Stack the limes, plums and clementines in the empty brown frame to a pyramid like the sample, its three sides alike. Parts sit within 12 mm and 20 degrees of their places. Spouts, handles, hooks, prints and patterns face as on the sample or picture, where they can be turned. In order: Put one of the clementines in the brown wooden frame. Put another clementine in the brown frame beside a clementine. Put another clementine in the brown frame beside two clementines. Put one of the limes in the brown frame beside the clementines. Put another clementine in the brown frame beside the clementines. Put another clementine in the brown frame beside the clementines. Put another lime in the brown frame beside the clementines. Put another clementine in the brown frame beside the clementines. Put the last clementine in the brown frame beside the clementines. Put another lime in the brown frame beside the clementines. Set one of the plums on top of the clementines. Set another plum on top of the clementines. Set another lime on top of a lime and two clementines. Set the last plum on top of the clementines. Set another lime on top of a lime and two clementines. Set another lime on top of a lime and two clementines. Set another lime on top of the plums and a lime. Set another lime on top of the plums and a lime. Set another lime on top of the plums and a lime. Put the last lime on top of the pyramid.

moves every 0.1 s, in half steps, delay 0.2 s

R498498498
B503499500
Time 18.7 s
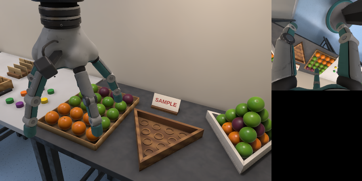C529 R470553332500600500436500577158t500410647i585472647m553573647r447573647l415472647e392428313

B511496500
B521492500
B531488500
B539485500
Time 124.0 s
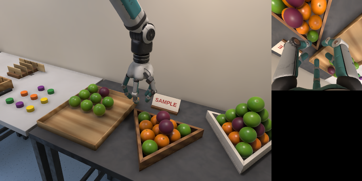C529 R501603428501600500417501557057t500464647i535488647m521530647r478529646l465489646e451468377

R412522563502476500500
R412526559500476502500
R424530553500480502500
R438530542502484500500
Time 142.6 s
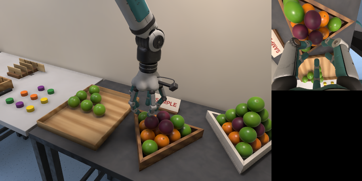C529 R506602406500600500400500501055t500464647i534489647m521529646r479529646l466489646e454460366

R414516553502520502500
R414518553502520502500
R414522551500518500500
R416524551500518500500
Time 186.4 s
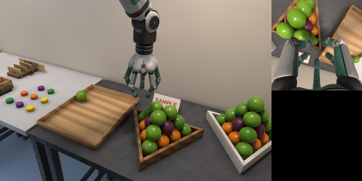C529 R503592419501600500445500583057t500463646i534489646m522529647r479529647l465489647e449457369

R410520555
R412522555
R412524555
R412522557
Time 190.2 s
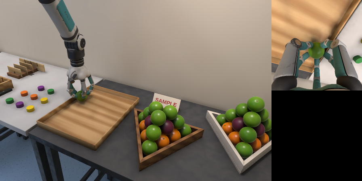C529 R436624463500600500445500583044t500468646i529491646m517523646r483524646l470490646e420482400

R537440469
R556434456
R570436447m491489494r508486493
R576444443
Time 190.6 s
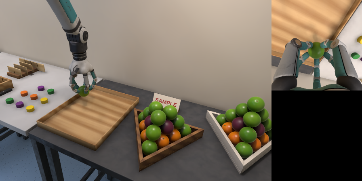C529 R444612458500600501445500583044t500468646i529491646m517523646r483524646l470490646e423471395

R578450441
R580454439
R582458437
R584460437
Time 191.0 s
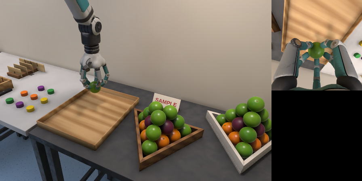C529 R461602446500600501445499583044t500468646i529491646m517523646r482524646l470490646e431462385

R586462437
R586464437
R584466435
R584466437
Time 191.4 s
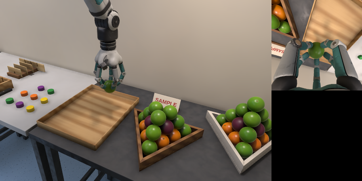C529 R479594433500600501445499583044t500468646i529491646m517523646r482524646l470490646e439456376

R586468435
R586468435
R586470435
R586472435
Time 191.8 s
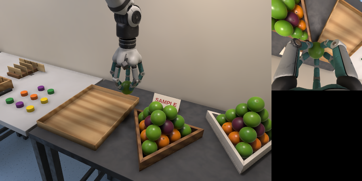C529 R498587420500600501445499583044t500468646i529491646m517523646r482524646l470490646e447453367

R586476437
R584480437
R572486445
R556494456
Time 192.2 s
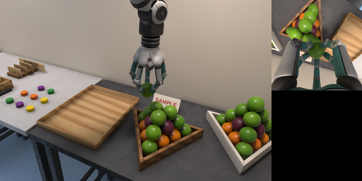C529 R516583407500600501445499583044t500468646i529491646m517523646r482524646l470490646e454454360

R535502471i486503494m492489494r507486493
R517508485
hold
R500500498
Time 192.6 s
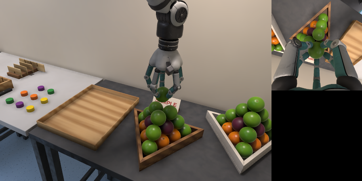C529 R525583401500600501445499583044t500468646i529491646m517523646r482524646l470490646e458457357

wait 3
R498498498
hold
R498498498
hold
hold
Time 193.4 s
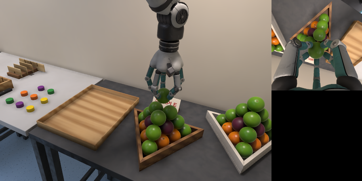C529 R525584401500600500445500583044t500468646i529491646m517523646r482524646l470490646e458457357

R498514498
R498528498
R498530498
R500522498t500508497i489502496m494492496r506489495l512505495
R500514498500500500500t500503499i496501499m498497499r502496499l504502499
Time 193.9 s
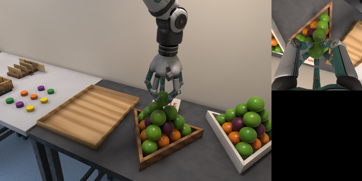C529 R525588401500600500445500583044t500468646i529490646m517523646r482524646l470490646e460459358

R498508498t500499500i501500500m500501500r499500500l499500500
hold
Rt500499500m500500499r500500499
Ri501500500m500500499r500501500l500500499
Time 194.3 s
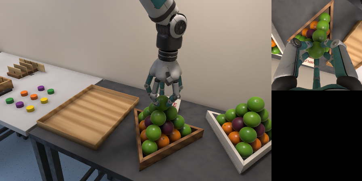C529 R525591401500600500445500583048t500466646i530490646m518525647r481525647l468490647e461461359

Rt500499500m501501500
Rl499500500
hold
R500496496i501499500r499501500
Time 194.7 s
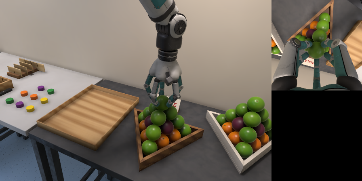C529 R525591401500600500445500583050t500465647i531490646m519526646r481526647l468489646e460461359

R498488496t500496500i505498500m503505500r496505500l496499500
R494476494t500492500i508497500m506508500r494508500l492497500
R479460487t500489500i511497500m508511500r493510500l490497500
R463448477t500488500i512496500m508511500r493510500l489496500
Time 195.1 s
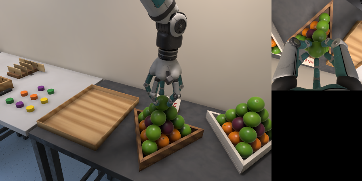C529 R525588401500600500445500583059t500461647i536488646m521530646r478530647l464488647e460459358

R445446466t500488500i512496500m508510500r493510500l489496500
R430454455t500489500i511496500m507510500r493510500l489496500
R420466449t500489500i511496500m507509500r493510500l488497500
R418472449t500489500i511496500m507510500r493510500l488497500
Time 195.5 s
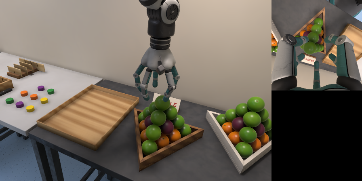C529 R514578394500600500445500583089t500446647i549484646m531542646r469542647l451484647e451446352

R418478449t500489500i511497500m507509500r493509500l489497500
R422482451t500489500i511497500m507509500r493509500l489496500
R434488458t500489500i511497500m507509500r493509500l489496500
R451492468t500489500i511496500m507510500r494509500l489496500
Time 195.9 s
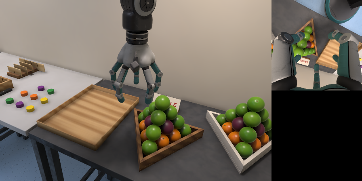C529 R497573383501600501445500583118t500432647i563480647m539553647r461554647l437480647e439435345

R469498479t500489500i511496500m507509500r494509500l489496500
R483502487t500489500i511496500m506509500r494509500l489497500
Rt500492500i511497499m506509499r493509499l490497499
R496500496t500494500i509497500m505507500r495508499l492497499
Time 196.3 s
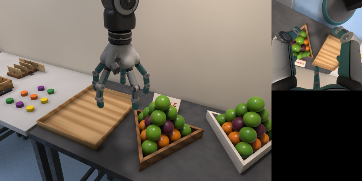C529 R489573379500600500445500583147t500417647i577475647m548565647r453565647l422475647e435432342

Rt500496500
Rr499502500
hold
hold
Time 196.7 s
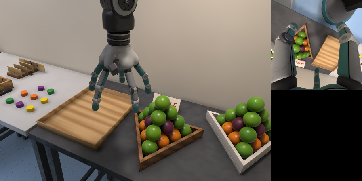C529 R489573378500600500445500583158t500410647i586472647m553573647r447573646l414472646e434432342

hold
hold
hold
hold
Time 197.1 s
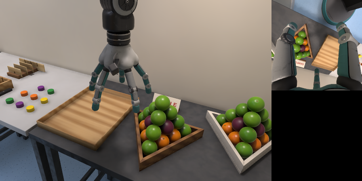C529 R489573378500600500445500583158t500410647i586472647m553573647r447573647l414472646e435432342

hold
hold
hold
hold
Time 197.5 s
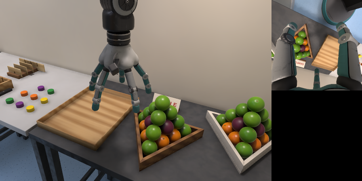C529 R489573378500600500445500583158t500410647i586472647m553573647r447573647l414472646e435432342

done
